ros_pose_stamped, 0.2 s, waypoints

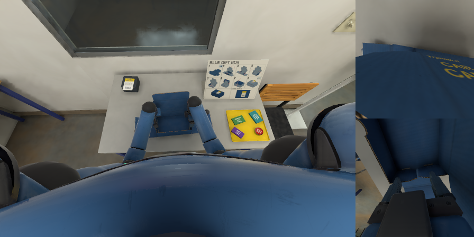R 436 -132 89, -1 0 -100, 100 -1 -1, 77. L 496 108 92, 28 0 -96, -1 -100 0, 0. Base. Head -6 66. Camera 86 -7 918, 41 -4 -91, -11 -99 0
right_pose: {position: {x: 0.4358, y: -0.1321, z: 0.0892}, orientation: {x: -0.710, y: -0.704, z: 0.004, w: 0.006}}
right_gripper: {position: 0.0770}
left_pose: {position: {x: 0.4958, y: 0.1082, z: 0.0918}, orientation: {x: 0.990, y: -0.005, z: 0.140, w: 0.001}}
left_gripper: {position: 0.0000}
base: {forward: 0.0000, left: 0.0000, turn_left: 0.000}
head: {pan: -0.106, tilt: 1.151}

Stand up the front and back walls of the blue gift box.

right_pose: {position: {x: 0.4423, y: -0.1318, z: 0.0775}, orientation: {x: -0.712, y: -0.702, z: 0.000, w: 0.001}}
right_gripper: {position: 0.0759}
left_pose: {position: {x: 0.4887, y: 0.1097, z: 0.0757}, orientation: {x: 0.992, y: -0.005, z: 0.126, w: 0.000}}
head: {pan: -0.104, tilt: 1.150}
